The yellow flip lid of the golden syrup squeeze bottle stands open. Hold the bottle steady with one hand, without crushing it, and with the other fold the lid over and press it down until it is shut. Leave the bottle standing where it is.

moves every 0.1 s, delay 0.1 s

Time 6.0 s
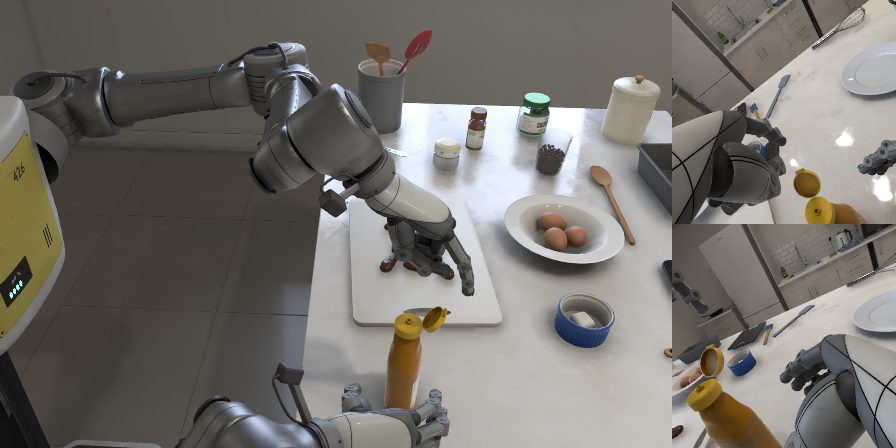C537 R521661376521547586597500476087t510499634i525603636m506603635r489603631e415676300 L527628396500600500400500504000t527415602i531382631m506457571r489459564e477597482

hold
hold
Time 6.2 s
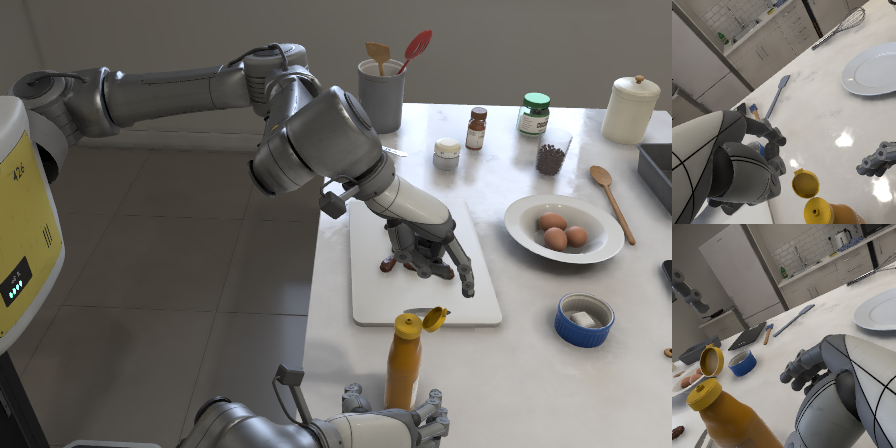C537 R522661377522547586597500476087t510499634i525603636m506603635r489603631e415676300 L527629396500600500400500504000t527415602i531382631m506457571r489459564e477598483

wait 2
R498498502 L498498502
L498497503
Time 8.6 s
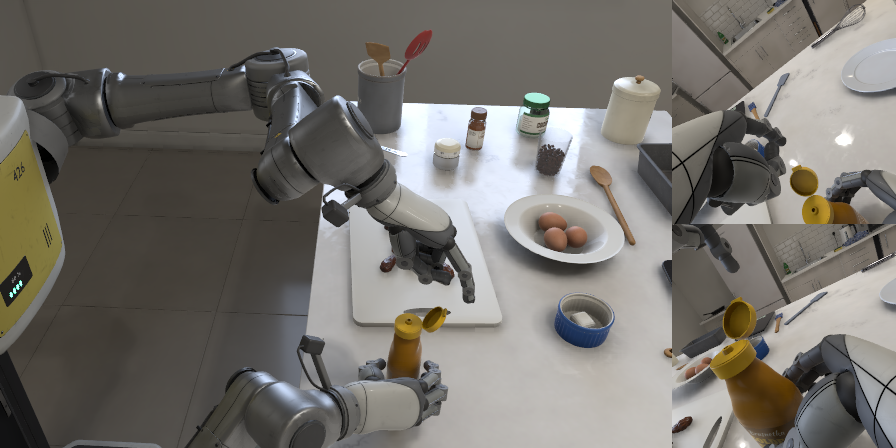C537 R527670395522547586597500476049t513519634i525584636m506583635r489584631e422685316 L528632397500600500400500504000t527415602i531381631m506457571r489459564e477600483

Rt501508500i500494500m500495500r500495500 L499513501
Rt500499500i500493500m500494500r500495500 L498516501500500499500
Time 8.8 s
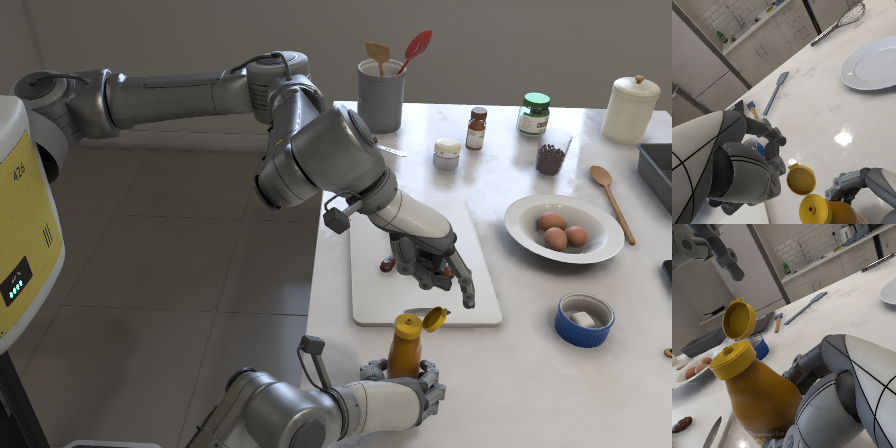C537 R527670395522547586597500476042t514521634i525579636m506579636r489578632e422685316 L528635397500600500400500504000t527415602i531381631m506457571r489459564e477601483

R499499502t500504499i500495499m500497499r500493500 L496518501e501509500
Rt501510498i500493498m500495498 L493517502
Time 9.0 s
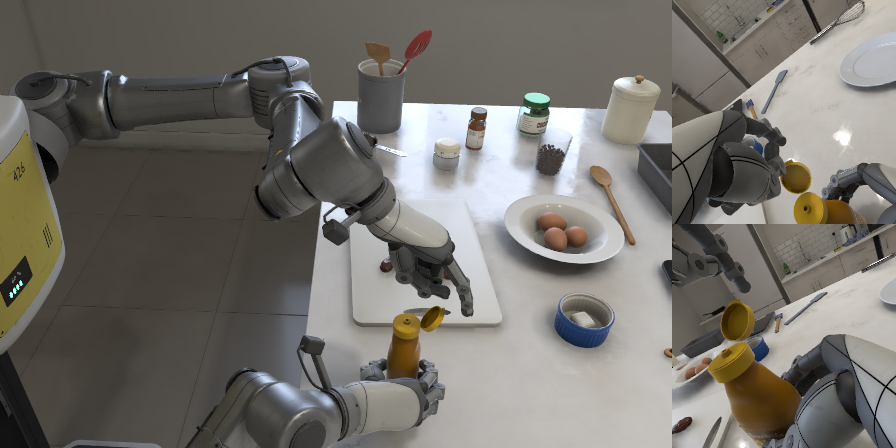C537 R527670395522547586597500476042t513519635i525577636m506578636r489577632e422685316 L528639397500600500400500504000t527415602i531382631m506457571r489459564e478603484

Rt501513498i499494498 L488510504500500500500
Rt501512498r500497499 L483502506
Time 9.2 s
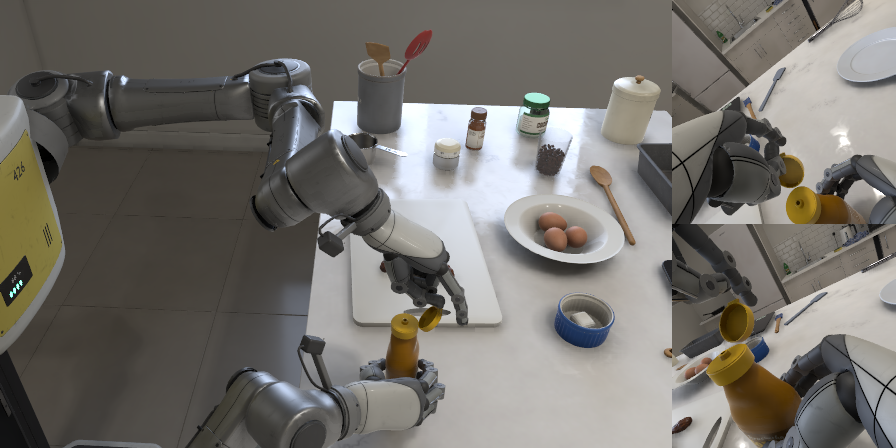C537 R527670395522547586597500476040t513520634i525576635m506577635r489575632e422685316 L527642397501600500400501504000t527415602i531382631m506457571r489459564e478605485

Rt501512498 L480494506
Rt501511498 L480491506
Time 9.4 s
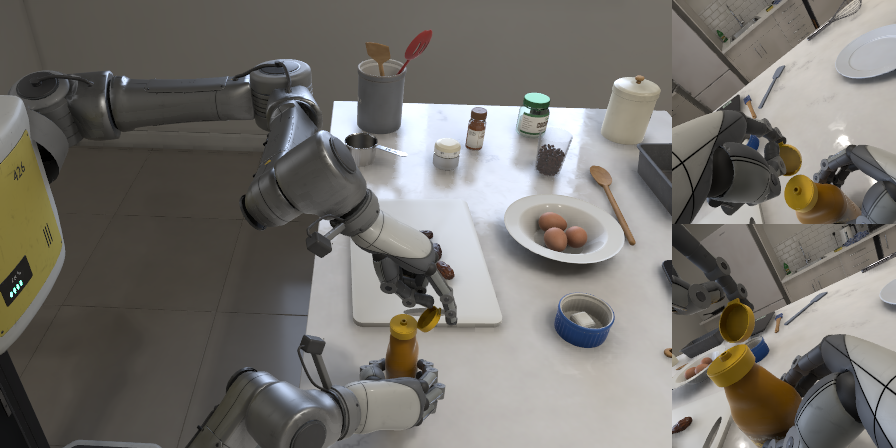C537 R527670395522547586597500476039t514521634i524575635m506576635r489575632e422685316 L523643398501600500400501504000t527415602i531382631m506457571r489459564e478606486

Rt501511498 L479491505
Rt501510498r500498499 L479494506
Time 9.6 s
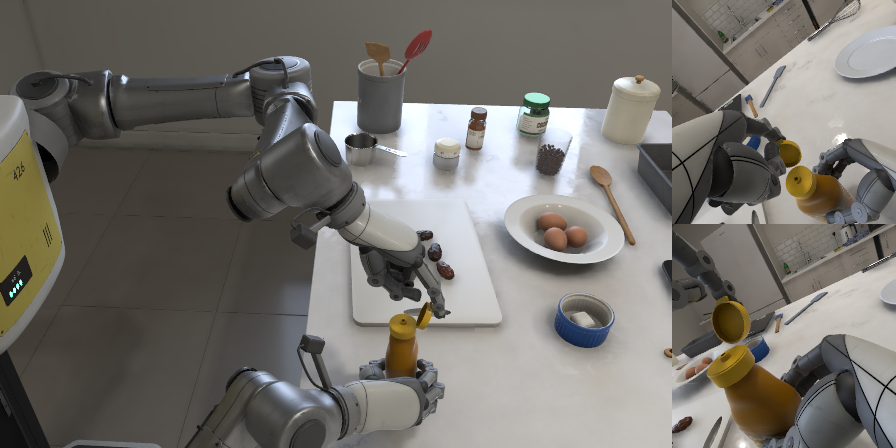C537 R527670395522547586597500476038t514522634i524575635m506577635r489575632e422685316 L518641399501600500400501504000t527415602i531381631m506457571r489459564e478605488

Rt501510498 L481498506
Rt501510498 L483502505
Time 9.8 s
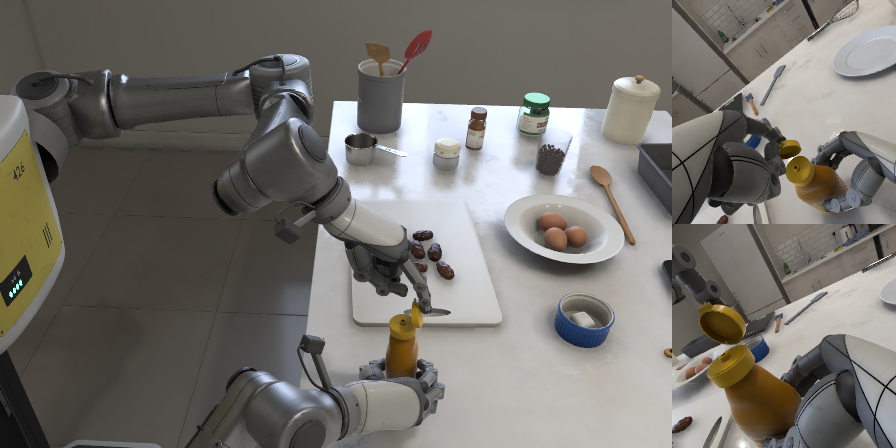C537 R527670395522547586597500476038t514522634i524575635m506577635r489575632e422685316 L514640400501600500400501504000t527415602i531381631m506457571r489459564e477605489

Rt501510499r500498500 L485504504
Rt501510499 L488506503
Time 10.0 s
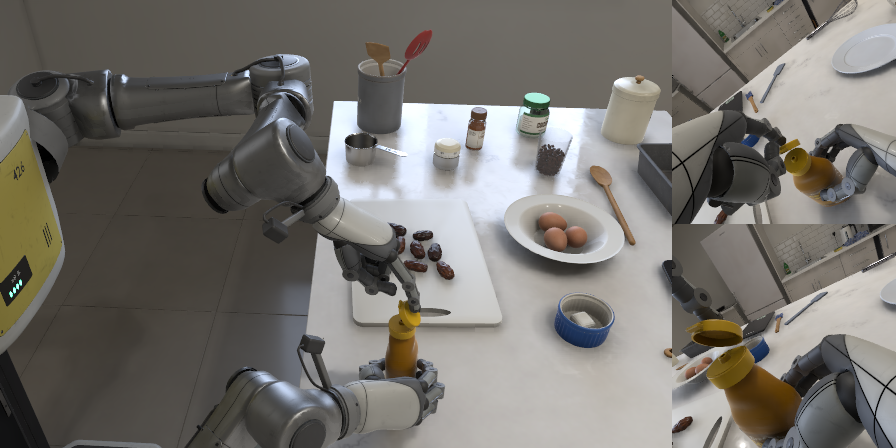C537 R527670396522547586597500476038t514522634i524575635m506576635r489576631e422685316 L511641401501600500400501504000t527415602i531381631m506457571r489459564e477605491

Rt501510499 L491507503e500503503
Rt501510498 L494506502e500502503
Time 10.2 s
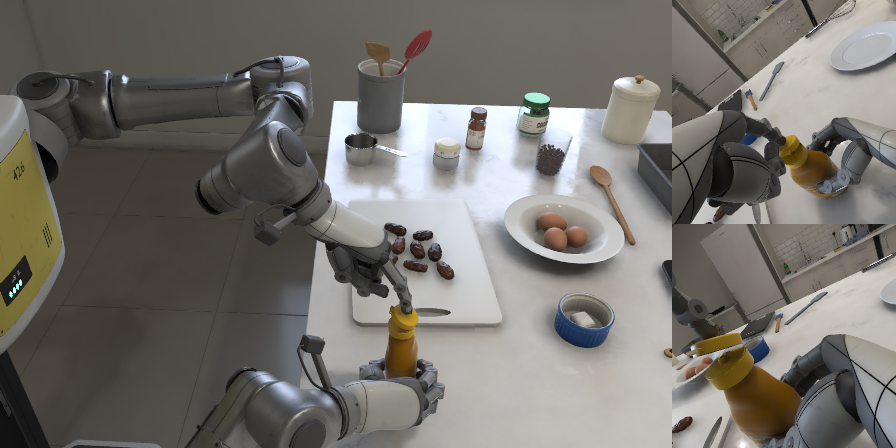C537 R527670396522547586597500476038t514521634i524575635m506577635r489576632e422685316 L509642402501600500400501504000t527415602i531381631m506457571r489459564e477606491

Rt501510498 L496504502
Rt501510498 L498503501
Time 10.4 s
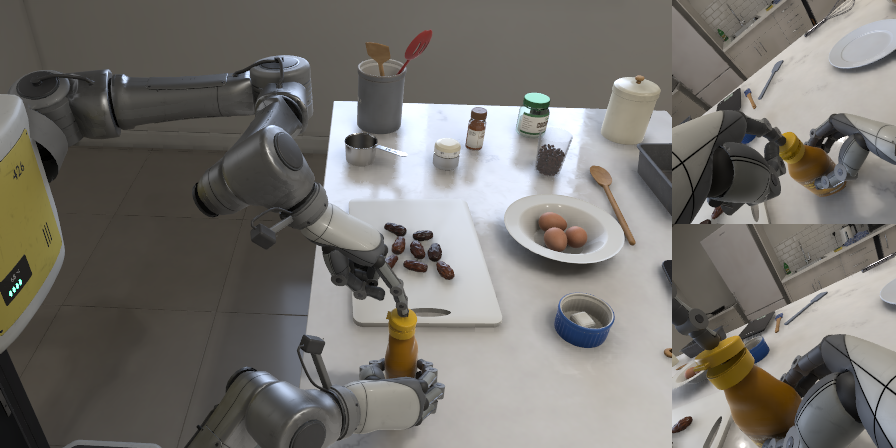C537 R527670396522547586597500476038t514522634i524575635m506577635r489576632e422685316 L508643402501600500400501504000t527415602i531381631m506457571r489459564e477606492

Rt501510499 L499503501
Rt501510499 L499502501
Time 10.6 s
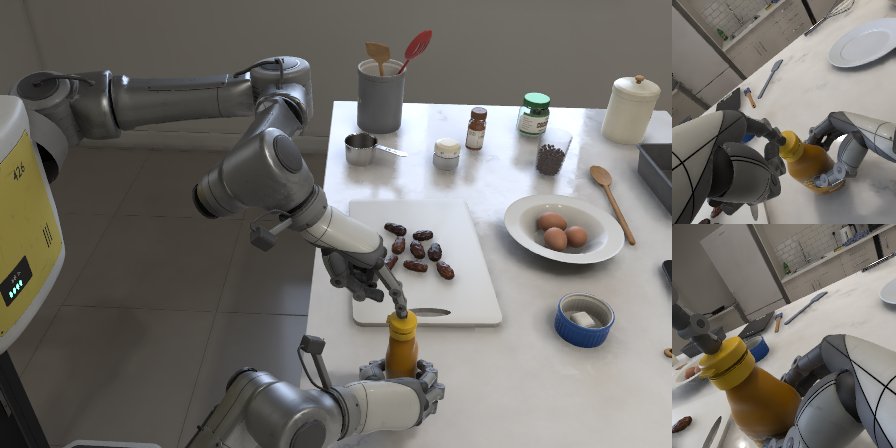C537 R527670395522547586597500476038t514522634i524575635m506577635r489576632e422685316 L508644402501600500400501504000t527415602i531381631m506457571r489459564e477607492

Rt501510499
Rt501510498
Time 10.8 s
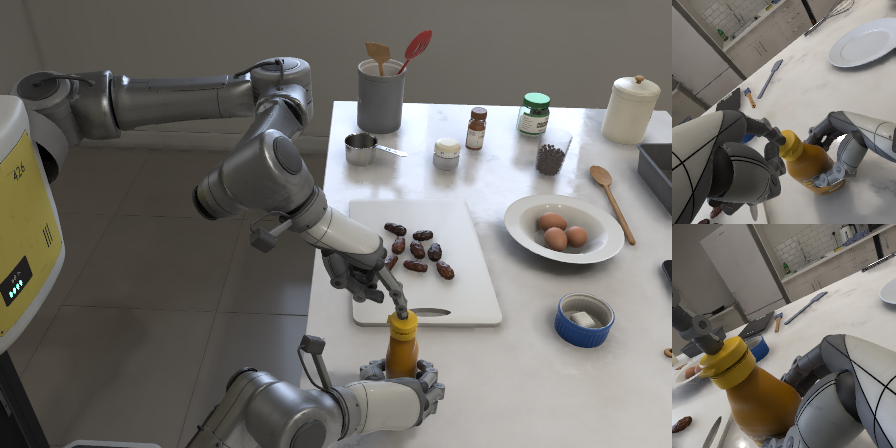C537 R527670395522547586597500476038t514522634i524575635m506577635r489576632e422685316 L508644402501600500400501504000t527415602i531380631m506457571r489459564e477607492

Rt501510498 L499501501
Rt501510498 Li500502501
Rt501510498
Rt501510499
Rt501509499 L499500501
Rt499502501i501503501m500504501r500505500 L498496501i500503501
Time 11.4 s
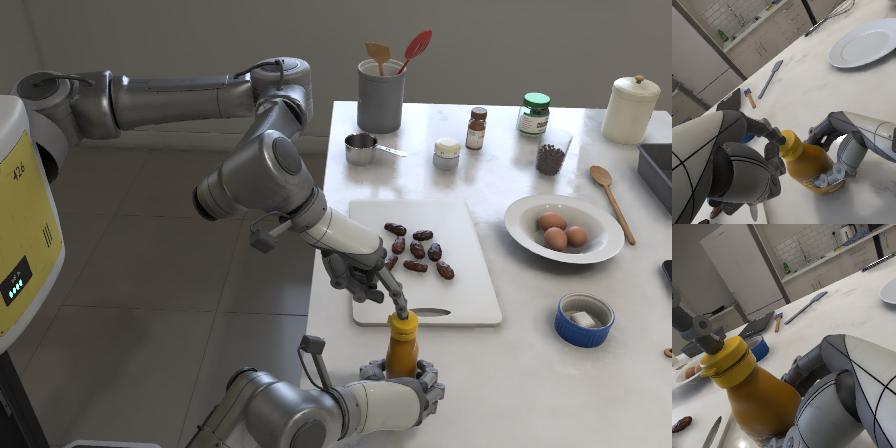C537 R527670396521547586597500476038t514522634i524576635m506577635r489576632e422685316 L508645402501600500400501504000t527415602i531380631m506457571r489459564e477607492

Rt497487501i501517501m500517501r500518501 L498491502
Rt496478500i501526500m500520501r500526500 L498485502i500502501
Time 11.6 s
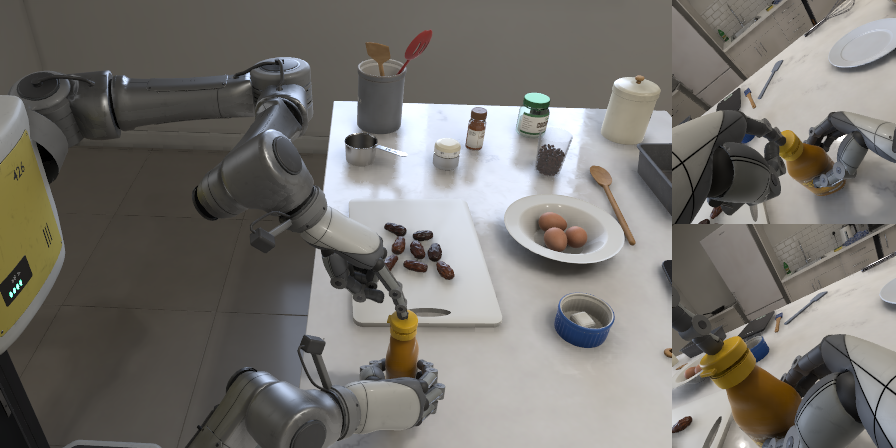C537 R527670396521547586597500476039t514522634i524576636m506578636r489577632e422685316 L508644402501600500400501504000t527415602i531381631m506457571r489459564e477607492

Rt497478498i500522499m500519499 L498480502i500499500
Rt498487499m500512499r500511498 L496478503
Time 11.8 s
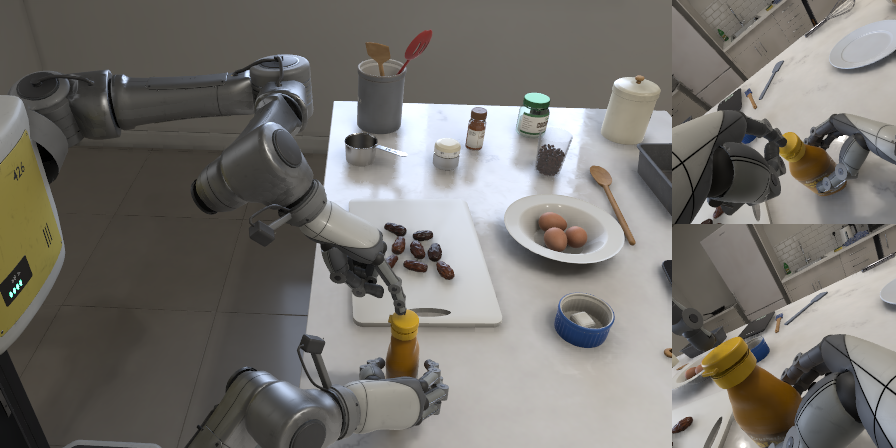C537 R527670396522547586597500476065t512511635i525592636m506592636r489593633e422685316 L507641402501600500400501504000t527415602i531383632m506457571r489459564e477605492

R499499500t499496499r500504499 L495476504e498483502
R497496494 L493476505e497477502
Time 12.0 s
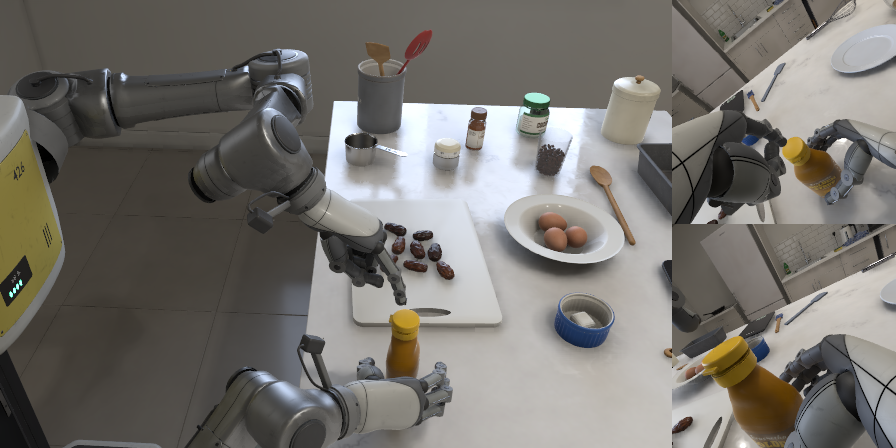C537 R527670395522547586597500476088t510498634i525603635m507602636r489603631e422685316 L507636403500600500400500504000t527415602i531382632m506457571r489459564e477601492

R495491487i500501500 L491476505e495471506
R493486480 L490478507
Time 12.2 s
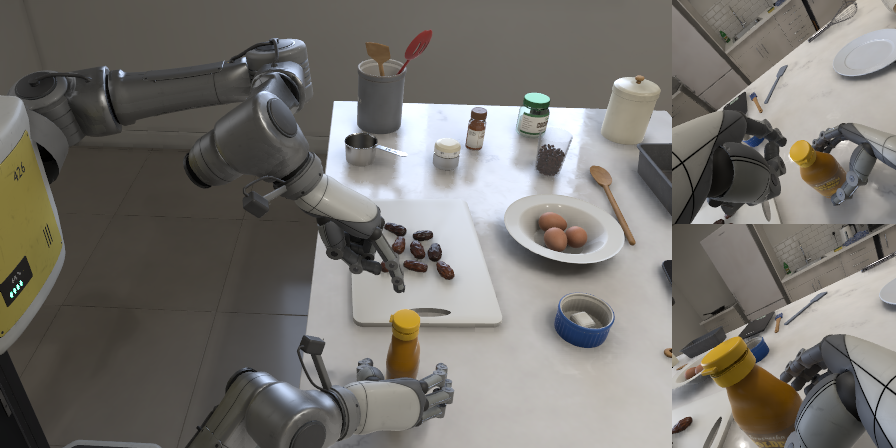C537 R526669394522547586597500476088t510499634i525603635m507603635r489604631e421684314 L505630404500600500400500504000t527415602i531382632m506457571r489459564e476594494

R492483475 L488480508
R492480471 L487481509e494480508
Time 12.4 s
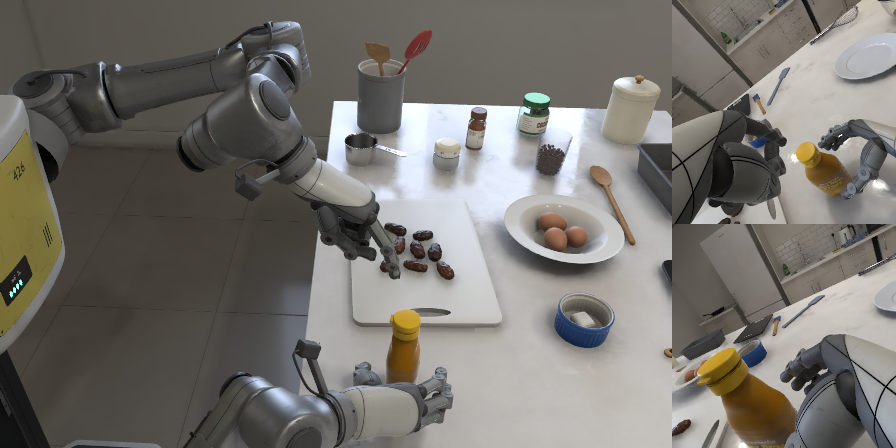C537 R525666390522547586597500476088t510499634i525604635m507603635r489604631e421683312 L504627404501600500400501504000t527415602i531382632m506457571r489459564e475592494

R492479471 L486482509e492474509
R492478473 L486484510e493480509
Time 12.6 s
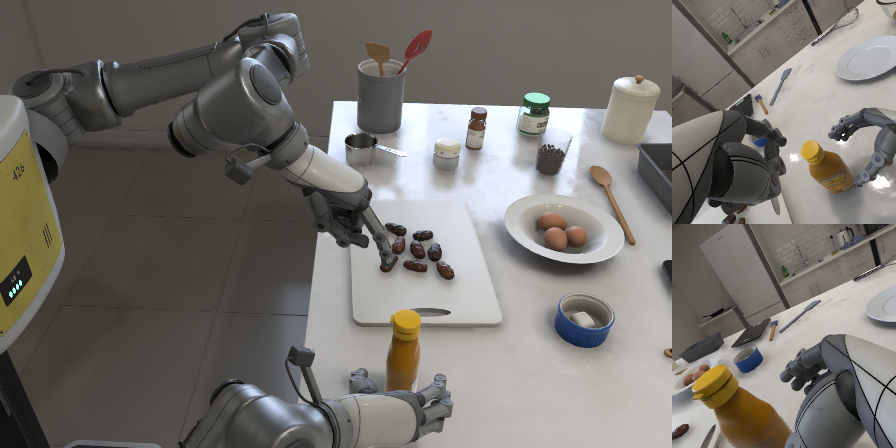C537 R524662384522547586597500475089t510499634i525604635m507603635r489604631e419679306 L501623406501600500400501504000t527415602i531382632m506457571r489459564e474588496

R492480478 L487488509
R495484484 L490491508
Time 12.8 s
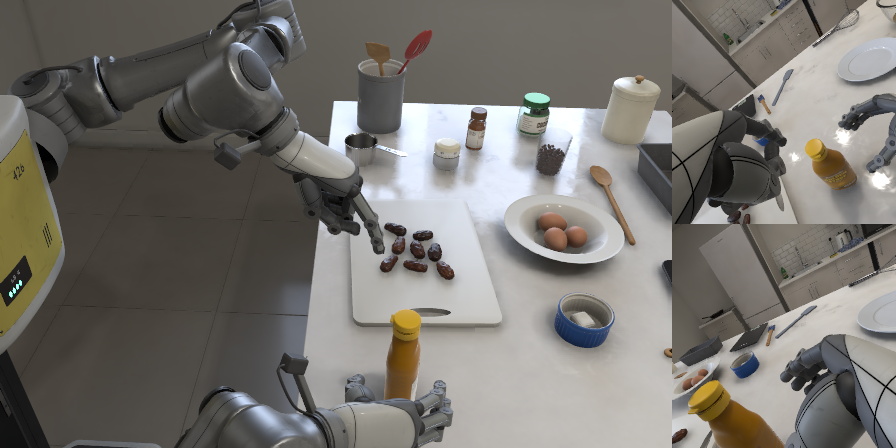C537 R522658377522547586597500475089t510499634i525604635m507603635r489604631e417675301 L498620408501600500400501504000t527415602i531382632m506457571r489459564e472583498

R497488490 L493494506
R498494495 L496497504
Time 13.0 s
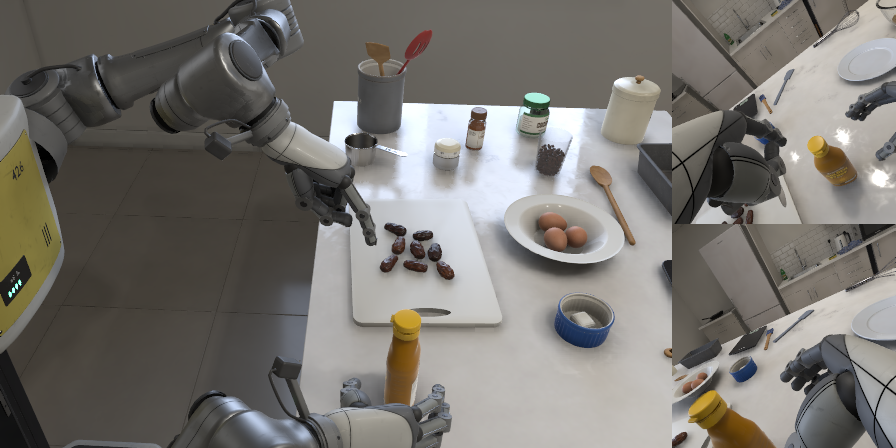C537 R521654373522547586597500476089t510499634i525604635m507603635r489604631e416672297 L496618409501600500400501504000t527415602i531382632m506457571r489459564e471582500

hold
R499499501
